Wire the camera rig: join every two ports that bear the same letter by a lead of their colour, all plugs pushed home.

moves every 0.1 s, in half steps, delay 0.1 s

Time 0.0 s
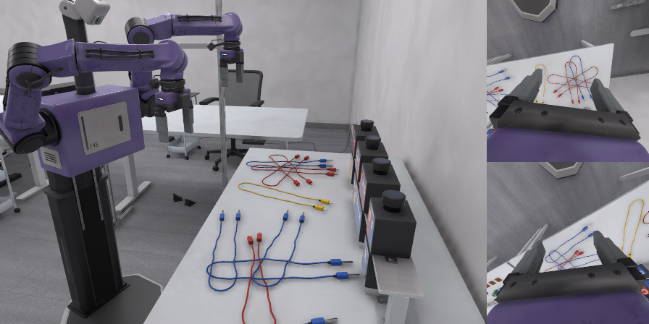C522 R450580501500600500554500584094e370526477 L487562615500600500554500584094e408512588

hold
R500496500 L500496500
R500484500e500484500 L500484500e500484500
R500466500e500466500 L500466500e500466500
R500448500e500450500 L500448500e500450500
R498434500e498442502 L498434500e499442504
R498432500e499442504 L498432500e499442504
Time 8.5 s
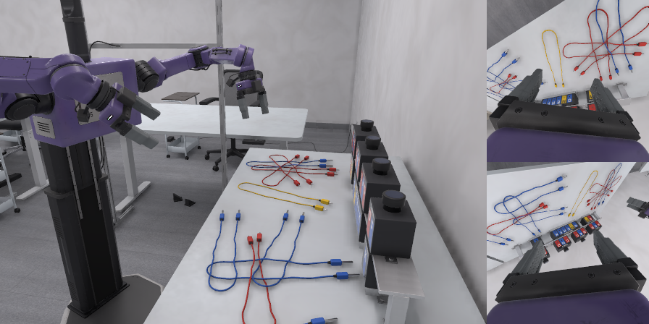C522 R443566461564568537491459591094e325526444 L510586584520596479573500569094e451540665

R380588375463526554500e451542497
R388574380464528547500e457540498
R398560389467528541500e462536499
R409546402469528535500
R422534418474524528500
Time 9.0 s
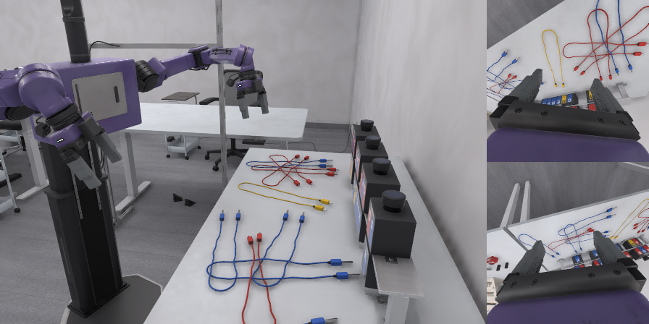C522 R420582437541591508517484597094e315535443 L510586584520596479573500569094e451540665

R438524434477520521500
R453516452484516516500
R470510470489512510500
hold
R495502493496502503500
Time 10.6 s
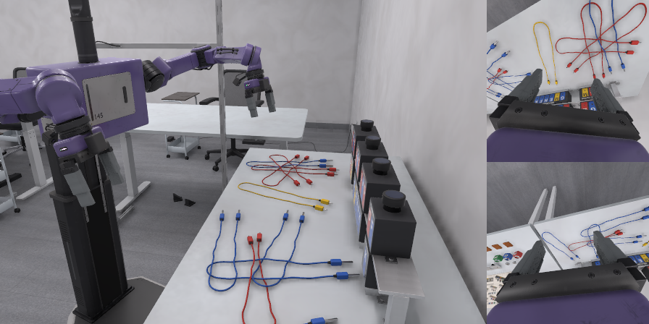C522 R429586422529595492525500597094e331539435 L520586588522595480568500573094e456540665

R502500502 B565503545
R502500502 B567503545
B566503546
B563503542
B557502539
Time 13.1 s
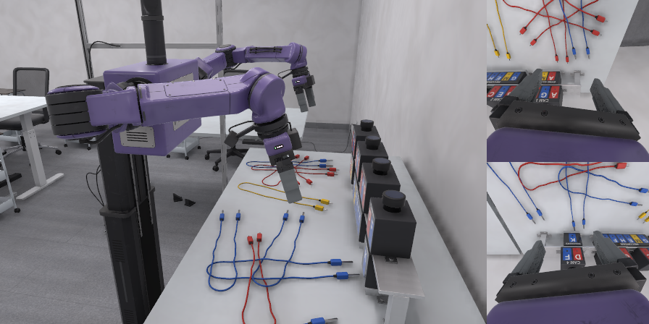C522 R524586426530595501496500600094e425539410 L563586611526596487545500590094e480540666

E418545
E444531
hold
hold
hold
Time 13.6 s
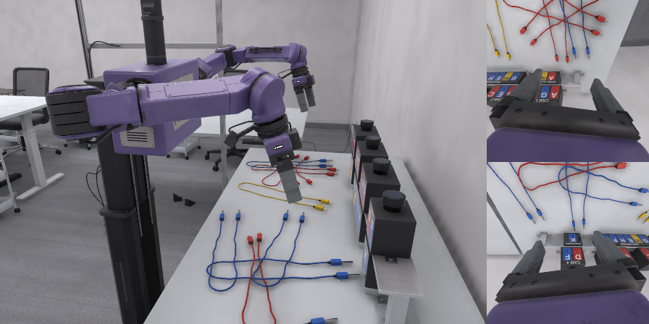C522 R524586426530595501496500600094e425539410 L563586611526596487545500590094e480540666

hold
hold
hold
R515520503500500498460
R532542505499500496460
R555574509501500494460
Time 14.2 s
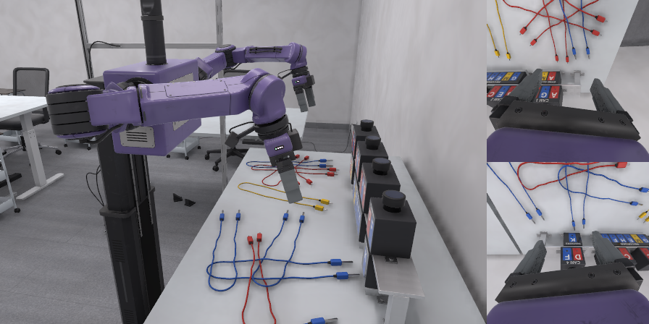C522 R525588426530595501496500600074e425539410 L563586611526596487545500590094e480540666

R570596511500500490468
R581612513501498487500
R585618514501498484500
R587620516501498484500e588512518
R587620516500498482500
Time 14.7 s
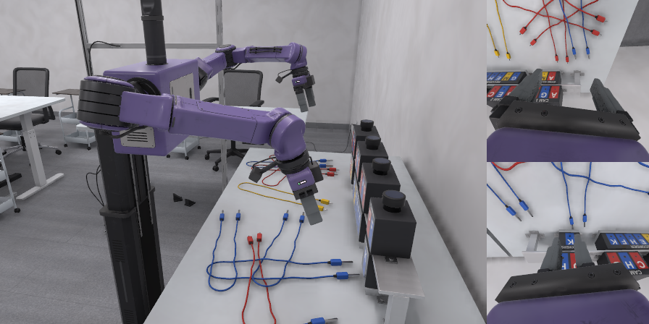C522 R539608429536593501496500600026e438536412 L564586611526596487545500590094e480540666

R585620516501498484500
R581616515501498484500
R564604513501500487500
R545588509
R526558505501500494500
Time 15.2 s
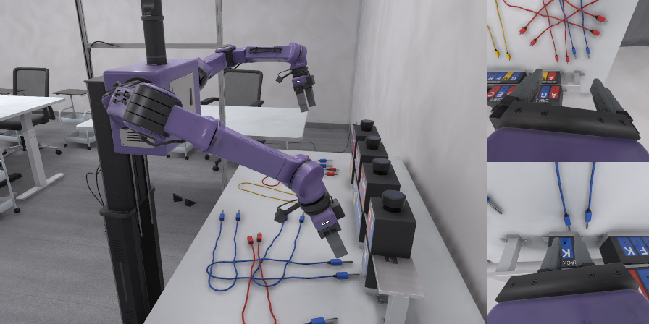C522 R555631432545589502495500600026e456541418 L564586611526596487545500590094e480540666

hold
hold
hold
hold
hold
R500526500500500500497e504516501
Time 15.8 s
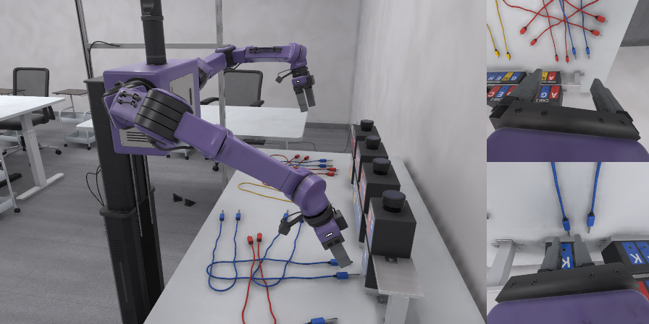C522 R557637432547588502495500600026e461544420 L563586611526596487545500590094e480540666

R498550500e513526505
R498566500e518534508
R500562502
R500542500
R498522502500500500477
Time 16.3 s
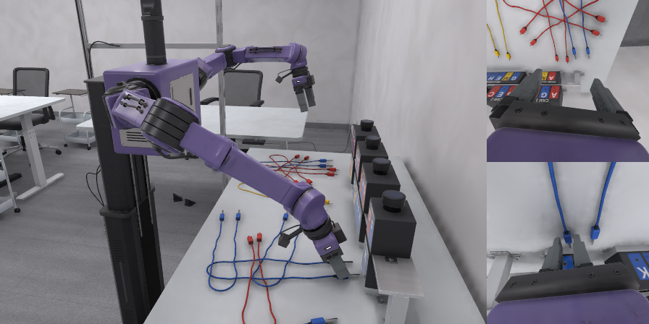C522 R557646432547588503495500600023e463549421 L564586611526596487545500590094e480540666

R498506500
hold
hold
R498500500
R498480500
R492456500
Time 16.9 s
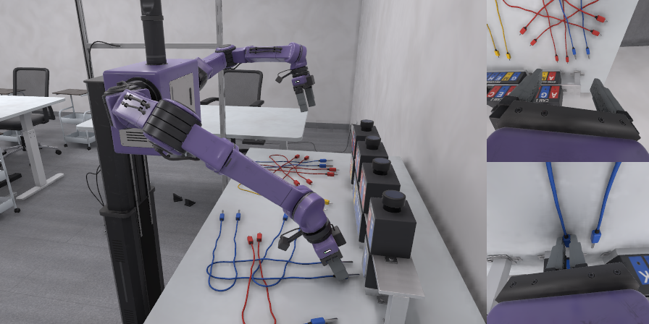C522 R557647432547588502495500600013e464550421 L563586611526596487545500590094e480540666

R468432505500508500500
R445426510500518500500e441448472
R454446504500536500500e462458484
R485474495500546500500e498478502
R520504489500540500500
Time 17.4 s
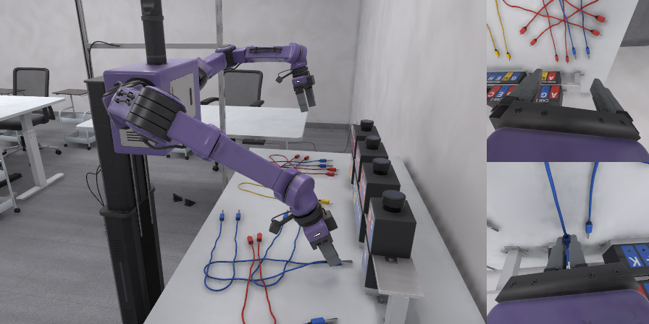C522 R551637433547588499503500600013e457542418 L563586611526596487545500589094e480540666

R538520488
R533520493
R518510496500504498500
hold
hold
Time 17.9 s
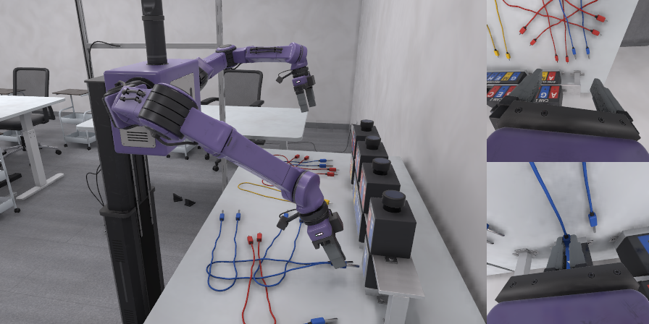C522 R556639431546588490521500598013e463542421 L564587611526596487545500590094e480540666

R500500500
hold
R504500499
R506498499
R508496498
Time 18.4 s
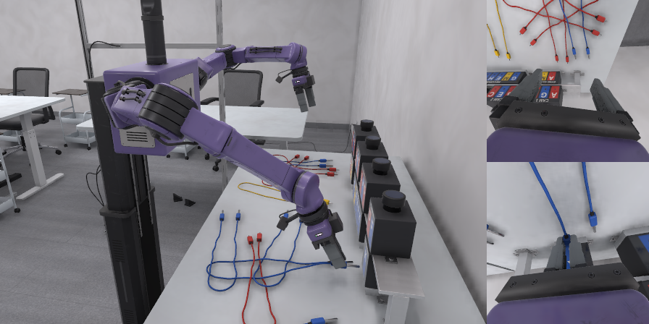C522 R556639431546588490521500598013e463542421 L564586611526596487545500590094e480540666

R512496497
R514498499
R516500499
R516500497
R514500497
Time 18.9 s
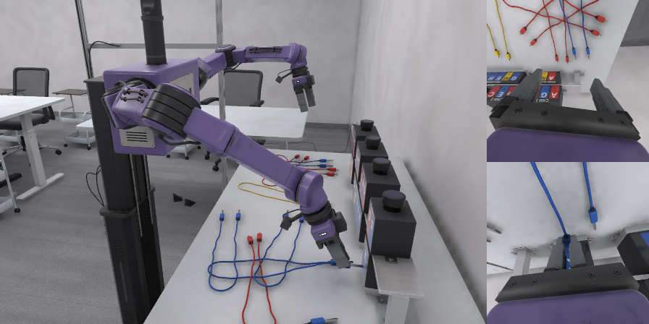C522 R558638431546588490521500598013e465542422 L563586611526596487545500590094e480540666

R514500497
R516500497
R516500497
R516500497
R518500496
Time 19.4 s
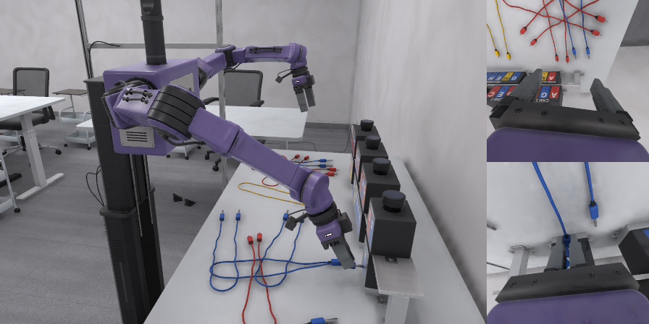C522 R561638430546588490522500598013e467543424 L563586611526596487545500589094e480540666

R520500496
R520500496
R520500496
R522500495
R525500495500500498500
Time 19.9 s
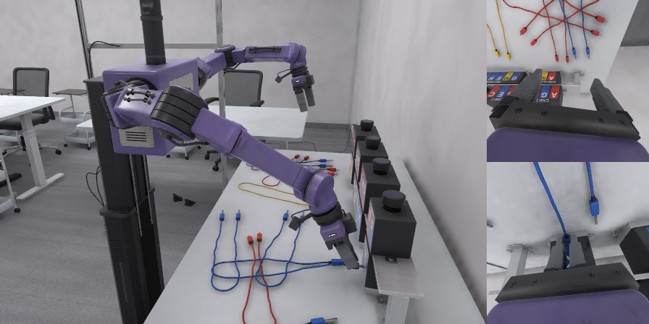C522 R563638430546588490521500598013e468544425 L563586611527595487545500589094e480540666

R529500494
R527500494
R525500495
R525500495
R529500494
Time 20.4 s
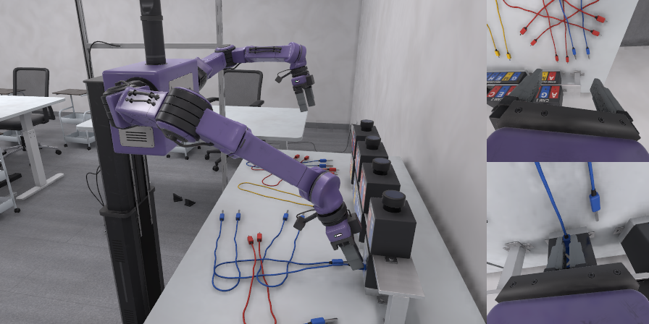C522 R565638429545589490521500598013e470545426 L563586611527595487545500589094e480540666

R535500492
R539500492
R508508498500500500500
hold
hold
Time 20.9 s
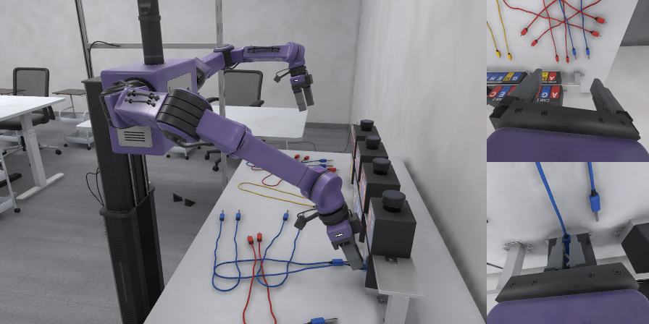C522 R565638429544590490521500598013e471546427 L562586611527595487545500589094e480540666

hold
hold
hold
R502506500 L507502496
R496506501
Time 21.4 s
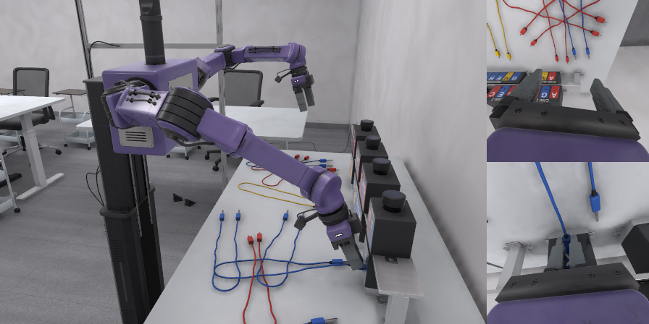C522 R565638429544589490521501598013e471545427 L563586611527595487545500590094e480540666

hold
hold
R496506501
hold
hold
Re494514493
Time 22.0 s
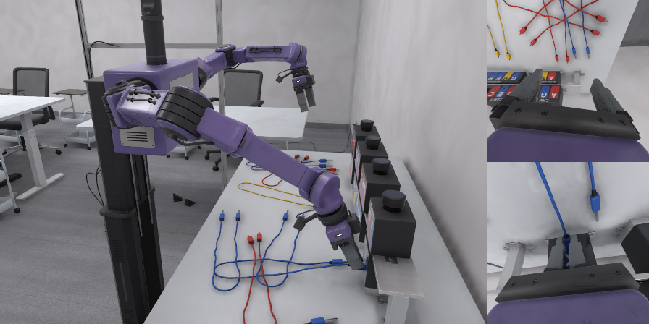C522 R565638429545589490521500598013e470544426 L564586611526596487545500590094e481539666

Re482530483
Re479548478
R494506501e477552476
Re475556481 Le500500500
Re478556484 L498500500
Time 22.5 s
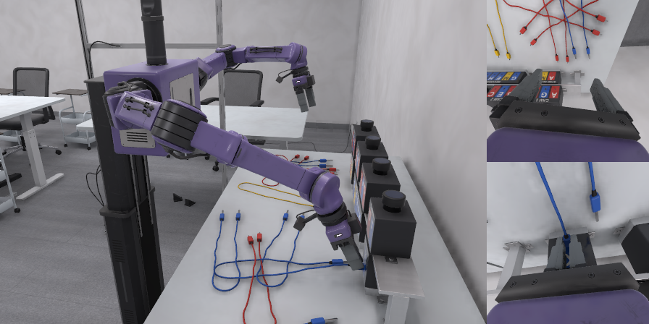C522 R565638429545589490521500598013e467550423 L564586610526596487545500590094e481540666

Re477558487
Re479560490
Re480560494
R496506501e481560498
Re488544501
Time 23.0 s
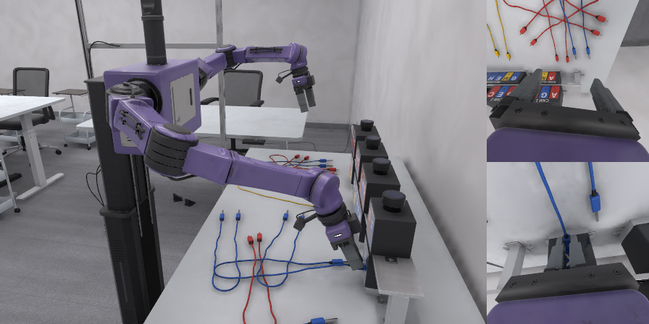C522 R565638429545589490521500598013e463561421 L564586610526596487545500590094e480540666

hold
hold
L500500502
hold
hold
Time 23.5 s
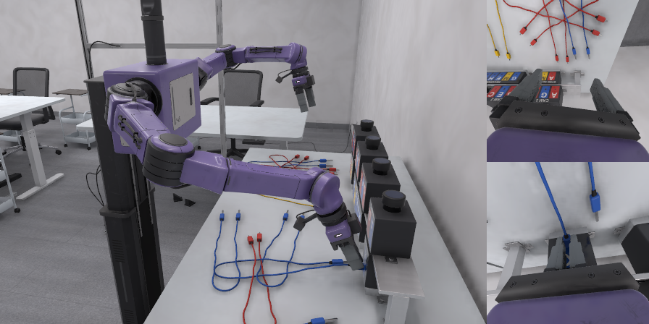C522 R565638429545589490521500598013e461566421 L564587611526596487545500589094e480540666

hold
R500500500500500500500
hold
hold
hold
R500500500500500500513
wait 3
R494494501
R477476505500498502500
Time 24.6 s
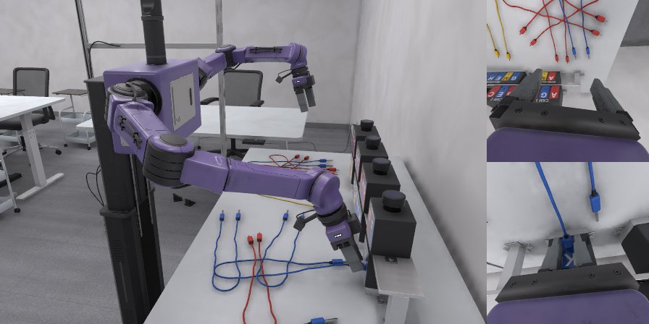C522 R565638429545589490521500598026e461566421 L564586611526596487545500590094e480540666

R459460519500494502500
R454458553500480502500 L498498500
R460474582500466500500
R474506587502464498500e484506493
R487532572502470500500e498518502
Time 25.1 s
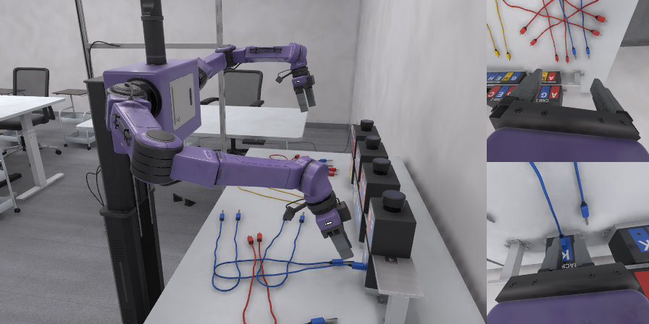C522 R559632436545589494513500599026e456563417 L563586611526596487545500589094e480540666

R495534542502482500500
hold
hold
hold
hold
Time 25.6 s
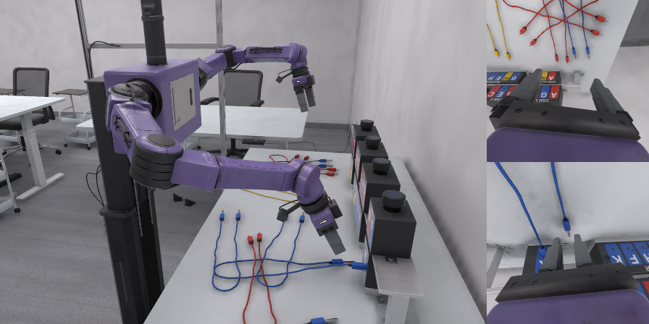C522 R557637445546589501499500600026e456565417 L564586611526596487545500590094e480540666

R500526502
R500550502
R498566502
R500562500
R498542500
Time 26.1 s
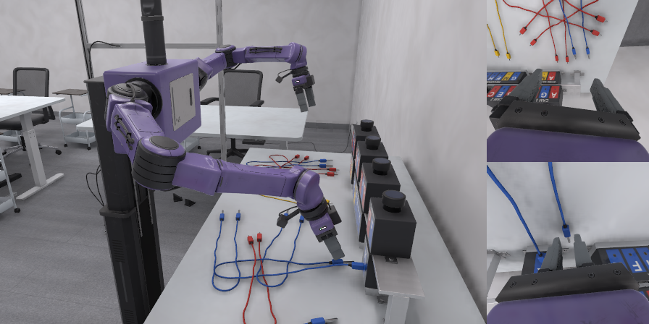C522 R557642445546589501499499600026e457567418 L564586611526596487545500590094e480540666

R500522500500500498474
hold
hold
hold
R500496498
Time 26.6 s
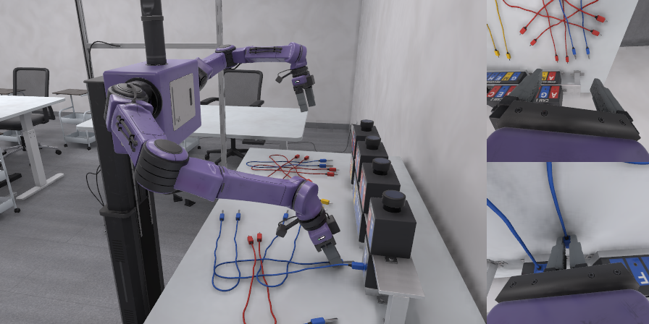C522 R557648445547588501499500600013e458569419 L563586611526596487545500590094e480540666

R500474500
R498446500e492484491
R494412510e483474485
R485394524
R470414560500504500500
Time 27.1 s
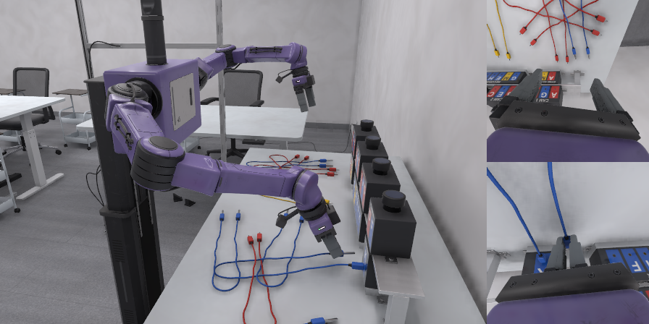C522 R557639446547588501499500600013e456567418 L564586611526596487545500590094e480540666

R461448596500508502500
R476482626498516502500e542500522
R504500634500526500500e573516546
R538522619500530500500
R559538596500530500500
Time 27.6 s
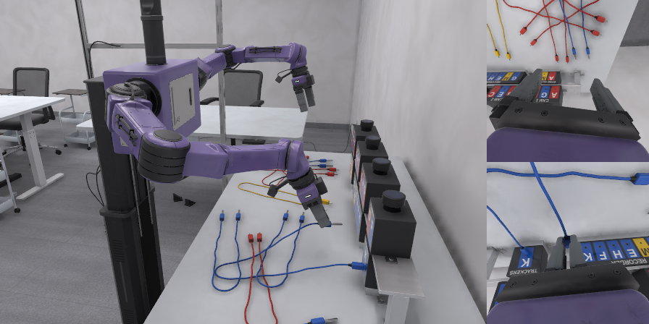C522 R552630463546589497507500600013e459564419 L563586611526596487545500590094e480540666

R567544555500522500500
R560540524
R541526501
hold
hold
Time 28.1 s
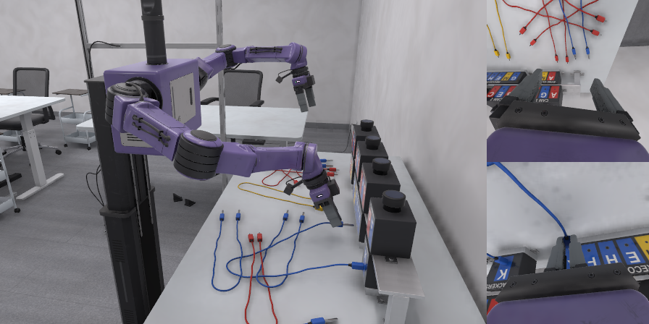C522 R565638476545589490521500598013e474568432 L564586611526596487545500590094e480540666

hold
hold
hold
R504500501
R506500501
R510500500
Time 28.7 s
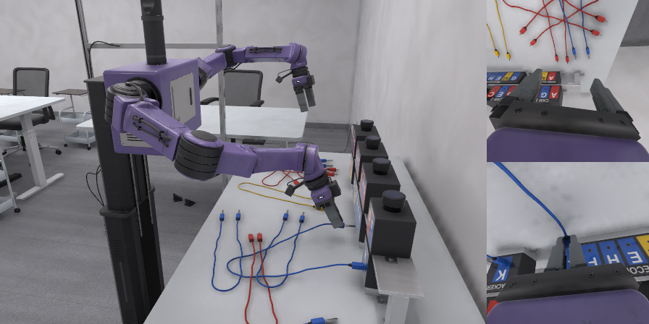C522 R565638475545589490521500598013e475568432 L563586611526596487545500590094e480540666

R512500499
R514500497
R516500497
R515500495
R515500495e506510509
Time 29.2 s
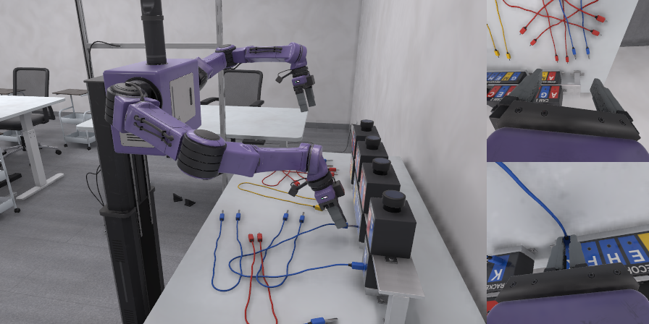C522 R568638475545589490521500598013e476568434 L563586611526596487545500590094e480540666

R516500497e506508509
R516500497
R514500497
R516500497
R518500496
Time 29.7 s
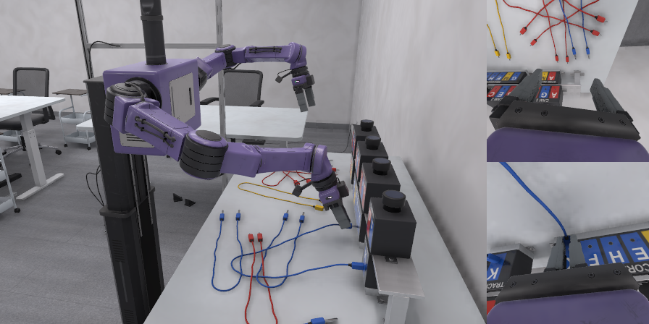C522 R570638474545589490521500598013e477569435 L563586611526596487545500590094e480540666

R520500496
R520500496
R522500495
R523500495
R527502494
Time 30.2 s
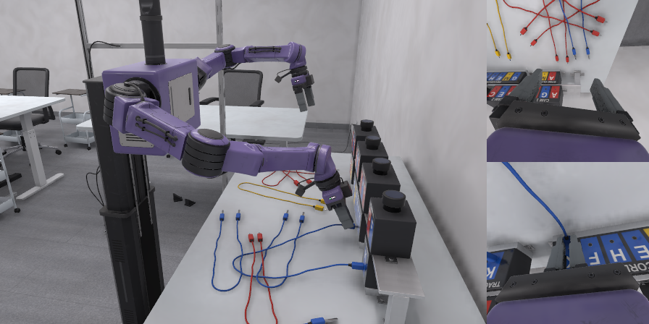C522 R572638474544589490521500598013e479569437 L563586611527595487545500589094e480540666

R527502494
R527502494
R525500495
R527500494
R533500493
